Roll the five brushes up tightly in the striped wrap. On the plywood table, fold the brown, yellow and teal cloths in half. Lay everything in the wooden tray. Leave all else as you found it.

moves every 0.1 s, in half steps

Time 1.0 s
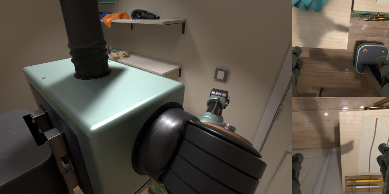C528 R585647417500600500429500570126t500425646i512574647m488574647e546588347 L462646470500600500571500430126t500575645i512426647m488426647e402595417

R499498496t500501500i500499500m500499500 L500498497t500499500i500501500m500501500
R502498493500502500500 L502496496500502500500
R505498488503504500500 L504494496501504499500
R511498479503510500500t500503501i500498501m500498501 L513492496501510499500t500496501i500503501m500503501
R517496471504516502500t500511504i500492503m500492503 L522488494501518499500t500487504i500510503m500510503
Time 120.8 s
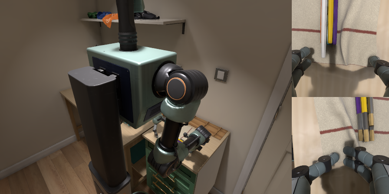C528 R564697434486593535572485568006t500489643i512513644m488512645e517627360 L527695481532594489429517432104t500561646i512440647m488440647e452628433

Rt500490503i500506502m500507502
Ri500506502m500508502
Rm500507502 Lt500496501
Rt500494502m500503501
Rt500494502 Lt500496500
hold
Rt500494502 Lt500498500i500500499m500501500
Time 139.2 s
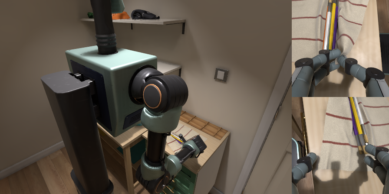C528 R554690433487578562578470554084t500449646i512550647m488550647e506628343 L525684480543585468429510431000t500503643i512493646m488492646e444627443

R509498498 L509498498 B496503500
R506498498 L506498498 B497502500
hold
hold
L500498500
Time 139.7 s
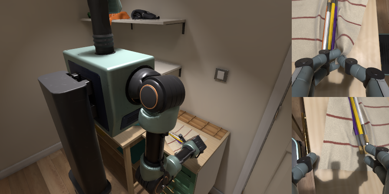C528 R554690433487578562579470554084t500449646i512550647m488550647e506628342 L525684479543585468429510431000t500503643i512493646m488492646e443627443

hold
hold
R499498499
hold
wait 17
R500498500
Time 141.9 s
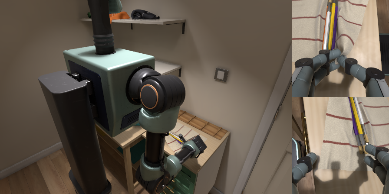C528 R554690433487578562579470554084t500449646i512550647m488550647e506628342 L525684479543585468429510431000t500503643i512493646m488492646e443627443

R501498501 L501498501 B498500500
R505498506 L505498506 B495500500
R508498509 L509498510 B493500500
R512498511 L512498511 B491500500
R515498514 L515498514 B488500500
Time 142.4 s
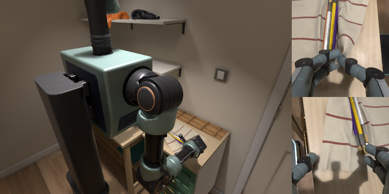C528 R554690433487578562579470554084t500449646i512550647m488550647e506628343 L526684480543585468429510431000t500503643i512493646m488492646e444626443

R517498517 L517498517 B486500500
R517498517 L517496517 B486500500
R520498520 L519496518 B485500500
R520498520 L520498520 B485500500
R519498518 L517498519 B486500500
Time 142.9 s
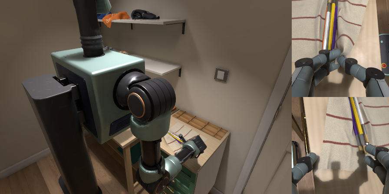C528 R554690433487578562579470554084t500449646i512550647m488550647e506628342 L525684479543585468428510431000t500503643i512493646m488492646e443623443

R517498517 L516498518 B488500501
R515498514 L515498514 B489500501
R511498512 L511498509 B491500500
R507498507 L507498507 B493500500
L503498503
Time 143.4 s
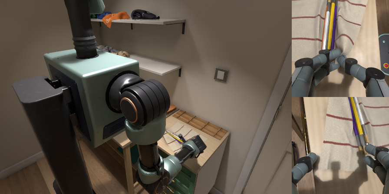C528 R554689433487578562578470554084t500449646i512550647m488550647e506628342 L525684479543585468429510431000t500503643i512493646m488492646e443621443

R501498499 L504498502
R504500496 L506500498 B500502500
R509500492 L509498492 B500505500
R509498486 L509498486 B500508500
R509496484 L509498484 B500511500
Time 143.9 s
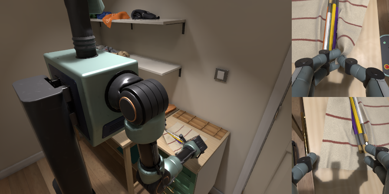C528 R555690433487577562578470554084t500449646i512550647m488550647e506628342 L526684479543585468429510431000t500503643i512493646m488492646e443621444

R512498484 L511498482 B500513500
R517498483 L515498481 B500514500
R518498481 L518498481 B500514500
R518498478 L520498480 B500514500
R518498478 L518496478 B500514500
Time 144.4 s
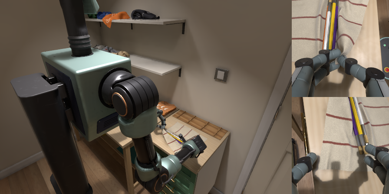C528 R554690433487578562578470554084t500449646i512550647m488550647e505628344 L526684479543584468429510431000t500503643i512493646m488492646e441620446

R515498481 L514498482 B500512500
R512498484 L512498484 B500511500
R511498488 L509498486 B500508500
R506498492 L506498489 B500506500
R503498495
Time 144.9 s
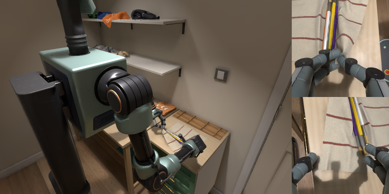C528 R554690434487578562578470554084t500449646i512550647m488550647e504627345 L525684480543584468429510431000t500503643i512493646m488492646e440620447

hold
L499498499
hold
hold
hold
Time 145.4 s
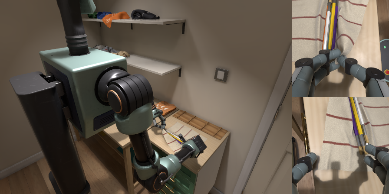C528 R554690433487578562578470554084t500449646i512550647m488550647e504627344 L525684479543585468429510431000t500503643i512493646m488492646e440620447

R497498500499502499500i500499500m500499500
R497498500495504497500t500503500i500497500m500497500
R496498498488508495500t500505500i500499500m500499500
R495498497481510493500t500508500i500496500m500497500
R493500498478512493500t500503500i500496500m500496500
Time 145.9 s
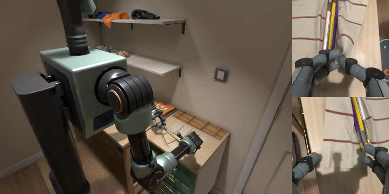C528 R553690433494584553581473552076t500455646i512548647m488548647e501628346 L525684479543585468429510431000t500503643i512493646m488492646e440620447

R496500498476512494500i500496500
R497500500476512494500t500500499i500496500m500496500
R497502500475510496500i500496500m500496500
R496504501473508497500t500502500i500495500m500496500
R496504501475506499500t500505501i500495500m500496500
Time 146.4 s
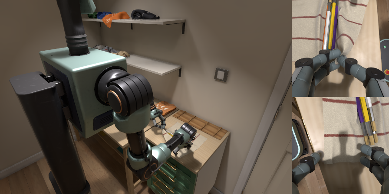C528 R553691433501594533585482550069t500456645i512542647m488542647e496628356 L525684480543585468429510431000t500503643i512493646m488492646e440620447

R497506503475504499500t500505501i500496500m500496500
R499506501473504500500t500503500i500498500m500498500
R499508501473502503500t500502500i500497500m500497500
R499512501476502506500t500503499m500498499
R499518501483502505500t500506499i500495499m500495499
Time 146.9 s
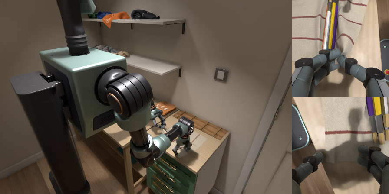C528 R553695433499599510586496550059t500462646i512537647m488538647e499625368 L525684480543585468429510431000t500503643i512493646m488492646e440620447

R497520500491500502500t500502500i500499500m500499500
R499512499497500503500t500499500
hold
hold
hold
hold
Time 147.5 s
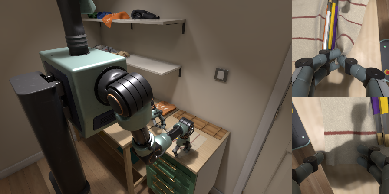C528 R553697433498600508586498550058t500462645i512537647m488537647e501624370 L525684480543585468429510431000t500503643i512493646m488492646e440620447

R499500499501500499500t500501500i500499500m500499500
R500500500t500504500i500497500m500497500
Rt500508499i500494499m500494499
Rt500507499m500495499
R503498500t500509499i500493499m500493499
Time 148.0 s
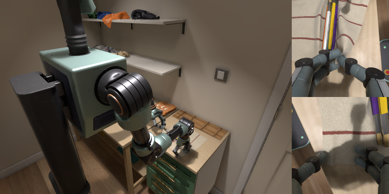C528 R553697433498600508586497550047t500468645i512532646m488532646e501624370 L525684480543585468429510431000t500503643i512493646m488492646e440620447

R503498500t500505500
Rt500506499i500494499m500494499
R500498500501500499500t500498501i500501501m500501501
Rm500501501
R500498500t500498501i500501501
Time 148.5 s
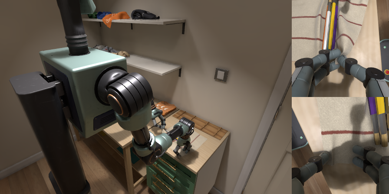C528 R554697433499600509586497550040t500472645i512528646m488529646e501624370 L525684480543585468429510431000t500503643i512493646m488492646e440620447

R500498500t500498501m500499500
Rt500501501i500498500m500497500
R500500500t500503500i500498500m500498500
R501500501t500507498i500495499m500495499
R503500500501500499500t500510498i500493499m500494499
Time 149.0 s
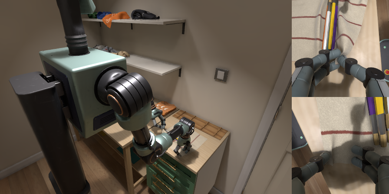C528 R554697434499600509586497550034t500475645i512525646m488526646e502624371 L525684479543585468429510431000t500503643i512493646m488492646e440620447

Rt500509498i500493499m500494499
R500498500t500506499i500494499m500495499
Rt500505499i500495499m500495499
R500498500501500499500t500504499i500495499m500495499
Rt500504500m500496500
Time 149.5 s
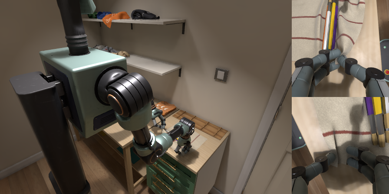C528 R555697434499600510586496550016t500484643i512517645m488518645e502624371 L525684480543585468429510431000t500503643i512493646m488492646e440620447

R499498499501500499500t500503500i500497500m500496500
R500498500t500503500i500497500m500497500
R500498500502500496500t500503500i500497500m500497500
Rt500503500i500497500m500497500
R497498497503500497500t500503500i500497500m500497500
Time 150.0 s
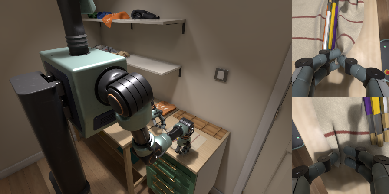C528 R555697434501599511586493550008t500489643i512513645m488514645e501624370 L525684480543585468429510431000t500503643i512493646m488492646e440620447

R499500499504500496500t500503500i500497500m500497500
R499500499504500496500i500497500m500497500
R499498499503500497500t500503499i500497499m500497499
Ri500497500m500497500
R500498500501500499500t500501500i500498500
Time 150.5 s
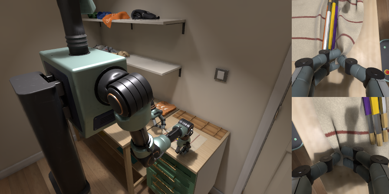C528 R555697434504599514586490550000t500492642i512509645m488510645e499625369 L525684480543585468429510431000t500503643i512493646m488492646e440620447

Rt500499501i500500501m500500501
R499498499t500498502i500501501m500501501
Rt500498502
Ri500501501m500501501
Rt500498501
R497500497
hold
Rt500498501
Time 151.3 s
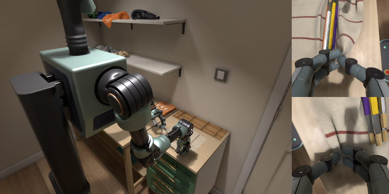C528 R555697434504599514586489550002t500491644i512510646m488511646e499625368 L525684480543585468429510431000t500503643i512493646m488492646e440620447

hold
hold
Rt500503499i500496499m500496499
Rt500512495i500489496m500490496
Rt500520489i500483492m500483492
Rt500520489i500483492m500483492
hold
Ri500484492
Rt500518489
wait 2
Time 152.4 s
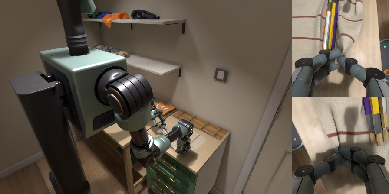C528 R555697434504599514586489550000t500496642i512506645m488506645e499625368 L525684480543585468429510431000t500503643i512493646m488492646e440620447

R499494499
R500490500501498501500
R501486501503498503500
R504480502507496505500
R506478500508494506500
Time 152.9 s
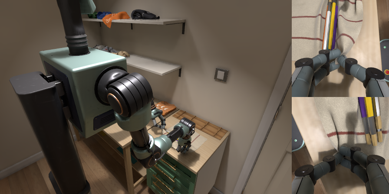C528 R556694434501598517585490552000t500496642i512506645m488506645e500625367 L525684480543585468429510431000t500503643i512493646m488492646e440620447

R508480500508492509500
R510482502509492510500
R511482501509492510500
R510482502509492510500
R510482502511492509500
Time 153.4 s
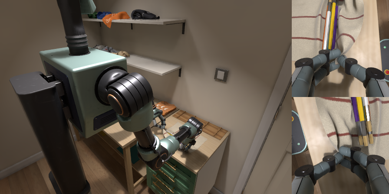C528 R558690435490596525582493557000t500496642i512506645m488506645e507625365 L525684480543585468429510431000t500503643i512493646m488492646e440620447

R513482502511492509500
R513484502508492509500
R514486504508490509500i500484492
R514486506511490509500
R514484506511492509500
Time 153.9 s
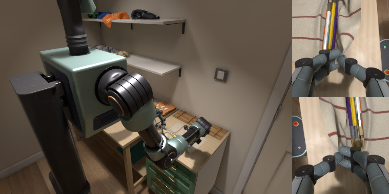C528 R562686437480592532577495564000t500496642i512506645m488506645e515623364 L525684480543585468429510431000t500503643i512493646m488492646e440620447

R514484506509492508500m500484492
R511490503507494505500
R507492502504496502500
hold
hold
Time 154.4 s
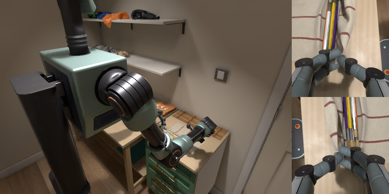C528 R564684438476590535575494566000t500496642i512506645m488506645e520621364 L525684480543585468429510431000t500503643i512493646m488492646e440620447

R497498500
hold
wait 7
R497498500 L497498500 B500499500
R493498504 L493498504 B500497500
R491498508 L490498506 B500495500
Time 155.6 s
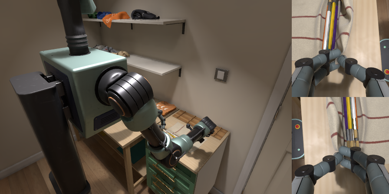C528 R564684438476590535575494566000t500496642i512506645m488506645e520621364 L525684480543585468429510431000t500503643i512493646m488492646e440620447

R488498511 L487498509 B500493500
R487498512 L485498513 B500490500
R482498513 L482498516 B500488500
R481498517 L481496517 B500487500
R478498520 L479498519 B500486500
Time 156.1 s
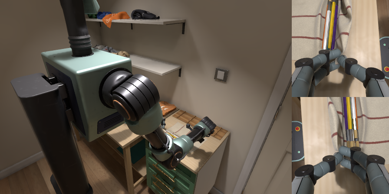C528 R564684438476590535575494566000t500496642i512506645m488506645e521621363 L525684480543585468429510431000t500503643i512493646m488492646e441621446

R476498521 L478498520 B500485500
R476498521 L476498521 B500485500
R478498520 L476498521 B500485500
R476498521 L478498520 B500485500
R478498520 L478498520 B500486500
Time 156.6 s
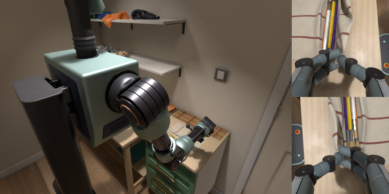C528 R564684439476590535575494566000t500496642i512506645m488506645e522622361 L525684480543585468429510431000t500503643i512493646m488492646e443621444

R481498517 L481498517 B500487500
R484498515 L482498516 B500489500
R485498510 L487498512 B500491500
R487496509 L490498509 B500493499
R491498505 L490498506 B500495500
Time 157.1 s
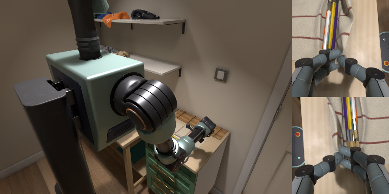C528 R564684438476590535575494566000t500496642i512506645m488506645e523621360 L525684480543585468429510431000t500503643i512493646m488492646e444621443

R496498501
R499498496 L499498496
R498498494 L499498493 B502500499
R495498491 L495498491 B504500500
R493498493 L492498491 B505500500
